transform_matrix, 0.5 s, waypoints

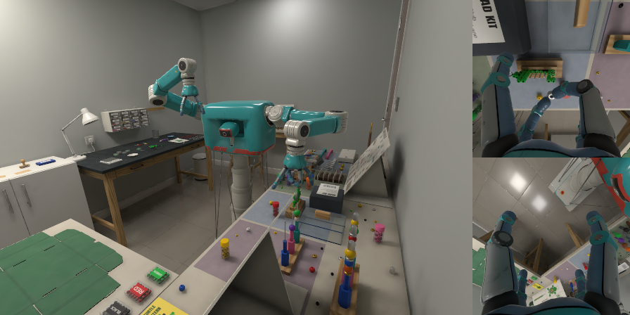R 349 -60 398, 0 0 -100, 0 100 0, 126, tips 0 -73 123, 72 0 123, 0 72 123, -72 0 123. L 415 490 134, 1 -1 -100, 69 72 0, 9, tips 0 11 111, 75 0 122, 0 -11 111, -85 0 118. Base. Camera 1194 728 496, -81 -51 -29, -53 85 -5
right matrix: -1.000 0.000 -0.001 0.349 0.000 1.000 0.000 -0.060 0.001 0.000 -1.000 0.398; gripper: 0.126; thumb: 0.000 -0.073 0.123; index: 0.072 0.000 0.123; middle: 0.000 0.072 0.123; ring: -0.072 0.000 0.123
left matrix: -0.719 0.695 0.006 0.415 0.695 0.719 -0.008 0.490 -0.010 -0.002 -1.000 0.134; gripper: 0.009; thumb: 0.000 0.011 0.111; index: 0.075 0.000 0.122; middle: 0.000 -0.011 0.111; ring: -0.085 0.000 0.118
base: 0.000 0.000 0.000

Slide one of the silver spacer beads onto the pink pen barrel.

right matrix: -1.000 0.000 -0.001 0.350 0.000 1.000 0.000 -0.060 0.001 0.000 -1.000 0.397
left matrix: -0.719 0.695 0.005 0.416 0.695 0.719 -0.008 0.490 -0.009 -0.002 -1.000 0.134; gripper: 0.000; thumb: 0.000 0.006 0.108; middle: 0.000 -0.004 0.107
base: 0.119 0.000 0.000
